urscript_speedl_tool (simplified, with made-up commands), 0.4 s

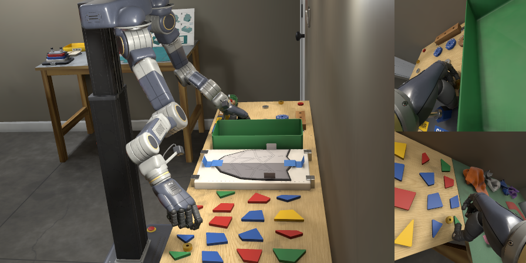R -92 702 1068, 0 100 0, 73 0 -69, 24, tips 16 20 106, 17 74 108, 6 44 74, -10 40 66, -22 39 60. L 119 777 1863, 0 100 0, -96 0 -28, 12, tips 18 -27 106, 18 -66 108, 6 -43 74, -10 -40 66, -22 -39 59. Base. Camera 775, -3 38 93, 100 8 0

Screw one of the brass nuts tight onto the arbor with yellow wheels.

right: speedl(in_tool([0.000, 0.000, 0.000, 0.00, 0.00, 0.00]), a=5)
right: rq_move(191)
right: set_thumb([0.000, 0.000, 0.000])
right: set_index([0.000, 0.000, 0.000])
right: set_middle([0.000, 0.000, 0.000])
right: set_ring([0.000, 0.000, 0.000])
right: set_little([0.000, 0.000, 0.000])
left: speedl(in_tool([0.000, 0.000, 0.000, 0.00, 0.00, 0.00]), a=5)
left: rq_move(226)
left: set_thumb([-0.002, 0.001, -0.003])
left: set_index([0.001, 0.007, -0.003])
left: set_middle([0.000, 0.000, -0.005])
left: set_ring([0.000, 0.000, -0.005])
left: set_little([0.001, 0.000, -0.004])
set_base([0.000, 0.000, 0.000])
